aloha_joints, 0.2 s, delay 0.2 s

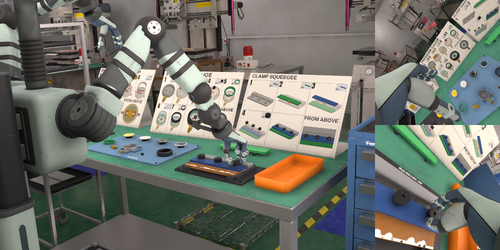R joints 141 4 -31 119 -18 13 0, 484 -381 847, 0 -1 -100, 94 -33 0, 19, tips 13 24 104, 20 54 105, 5 56 105, -8 36 47. L joints 170 17 56 86 74 -42 -27, 443 124 1218, 0 0 -100, -100 0 0, 81, tips 13 10 103, 18 -89 104, 3 -89 105, -11 -90 102. Torso joints 627. Base. Camera -610 -1126 1298, 74 63 -24, 64 -77 -6
[2.966, 0.292, 0.972, 1.502, 1.291, -0.730, -0.476, 1.00, 0.013, 0.010, 0.103, 0.018, -0.089, 0.104, 0.003, -0.089, 0.105, -0.011, -0.090, 0.102, 2.456, 0.063, -0.543, 2.069, -0.312, 0.227, -0.003, 0.23, 0.013, 0.024, 0.104, 0.020, 0.054, 0.105, 0.005, 0.056, 0.105, -0.008, 0.036, 0.047, 0.627, 0.000, 0.000, 0.000]

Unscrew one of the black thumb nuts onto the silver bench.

[2.964, 0.293, 0.971, 1.502, 1.290, -0.729, -0.477, 1.00, 0.013, 0.010, 0.103, 0.018, -0.089, 0.104, 0.003, -0.089, 0.105, -0.011, -0.090, 0.102, 2.393, 0.369, -0.660, 1.762, -0.845, -0.224, -0.910, 0.04, 0.013, 0.038, 0.100, 0.019, 0.046, 0.103, 0.005, 0.047, 0.102, -0.008, 0.036, 0.047, 0.627, 0.000, 0.000, 0.000]
